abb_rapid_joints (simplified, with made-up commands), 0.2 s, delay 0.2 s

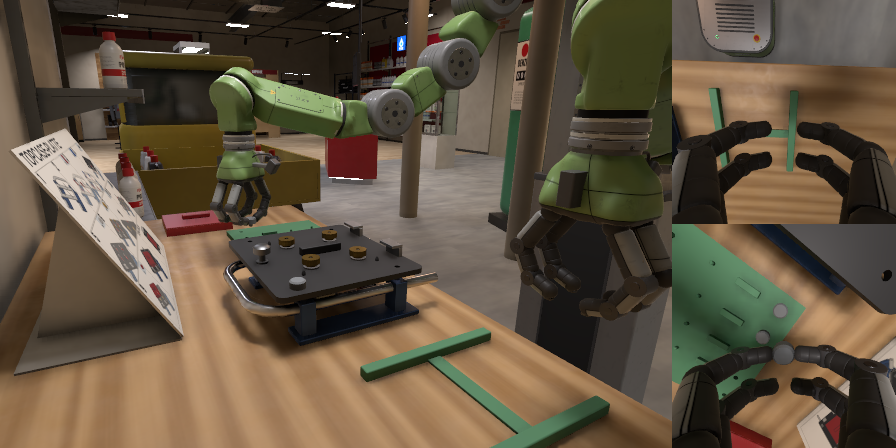R joints 9 30 14 60 133 130 88, 608 -280 66, 0 0 -100, 81 59 0, 18, tips 18 -17 130, 18 17 129, -18 14 128, -18 -14 128. L joints 18 -19 58 78 70 -159 -37, 433 310 113, 0 0 -100, -1 100 0, 24, tips 18 20 131, 18 -20 131, -18 -20 131, -18 20 130. Torso joints 801. Base. Camera 818 536 302, -44 -85 -28, -89 46 0
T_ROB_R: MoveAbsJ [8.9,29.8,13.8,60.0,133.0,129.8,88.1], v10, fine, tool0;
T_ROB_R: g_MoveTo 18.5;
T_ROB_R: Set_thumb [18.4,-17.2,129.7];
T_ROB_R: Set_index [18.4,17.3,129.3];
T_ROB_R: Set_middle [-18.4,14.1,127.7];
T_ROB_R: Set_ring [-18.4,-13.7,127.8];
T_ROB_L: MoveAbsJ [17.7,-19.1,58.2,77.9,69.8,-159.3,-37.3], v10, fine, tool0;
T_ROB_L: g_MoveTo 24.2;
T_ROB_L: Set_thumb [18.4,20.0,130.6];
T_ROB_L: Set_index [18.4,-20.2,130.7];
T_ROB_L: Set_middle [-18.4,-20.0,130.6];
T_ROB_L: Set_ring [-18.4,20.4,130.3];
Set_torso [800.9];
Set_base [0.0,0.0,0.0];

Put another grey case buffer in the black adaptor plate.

T_ROB_R: MoveAbsJ [-0.6,36.1,11.1,55.7,133.6,129.2,98.0], v300, fine, tool0;
T_ROB_R: g_MoveTo 2.6;
T_ROB_R: Set_thumb [18.4,-10.8,127.7];
T_ROB_R: Set_index [18.4,9.3,126.3];
T_ROB_R: Set_middle [-18.4,9.4,126.5];
T_ROB_R: Set_ring [-18.4,-9.3,126.6];
T_ROB_L: g_MoveTo 24.3;
T_ROB_L: Set_thumb [18.4,20.8,130.1];
T_ROB_L: Set_index [18.4,-20.4,130.9];
T_ROB_L: Set_middle [-18.4,-20.7,130.5];
T_ROB_L: Set_ring [-18.4,21.0,130.4];
